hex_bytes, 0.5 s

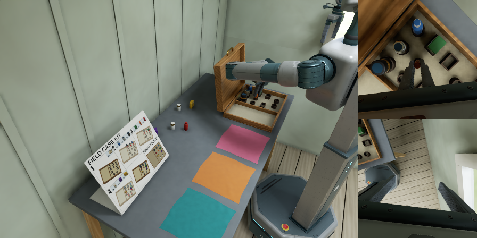R 1029 644 1761, 0 100 0, 81 0 59, 128. L 560 991 1594, -8 98 19, 93 0 36, 17. Base. Camera 1045, 0 61 80, 100 0 0

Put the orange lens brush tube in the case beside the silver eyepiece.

800800800800800800000800800800800800800C48800800800
